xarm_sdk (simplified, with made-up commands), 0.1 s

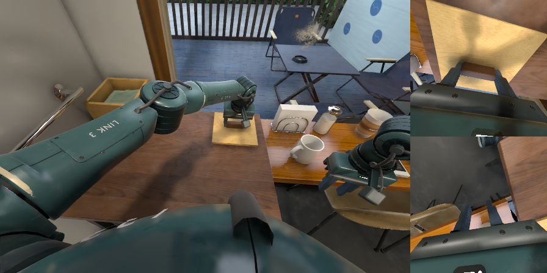R 359 -281 108, 0 1 -100, 10 100 1, 34. L 628 -9 37, 22 2 -98, -10 100 0, 70. Base. Head 11 49. Camera 106 16 534, 65 13 -75, 20 -98 0
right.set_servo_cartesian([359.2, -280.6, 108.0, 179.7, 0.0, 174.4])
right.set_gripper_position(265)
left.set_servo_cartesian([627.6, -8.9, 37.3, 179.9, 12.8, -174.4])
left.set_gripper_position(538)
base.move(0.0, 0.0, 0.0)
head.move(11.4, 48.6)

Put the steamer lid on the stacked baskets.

left.set_servo_cartesian([626.9, -5.0, 42.3, 179.8, 12.8, -174.3])
left.set_gripper_position(461)
head.move(11.5, 48.6)
